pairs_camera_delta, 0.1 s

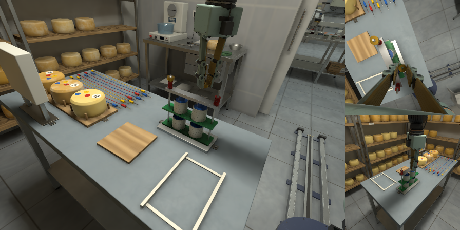R 124 -129 652, -7 82 57, 90 -20 39, 28. Base. Camera 496, 6 -82 -56

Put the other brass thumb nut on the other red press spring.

position x=+15 y=-7 z=-45 rotation rx=-0.2 ry=-7.0 rz=-5.8 grip=-5 | base forward=+0 left=+0 turn_left=+0.0
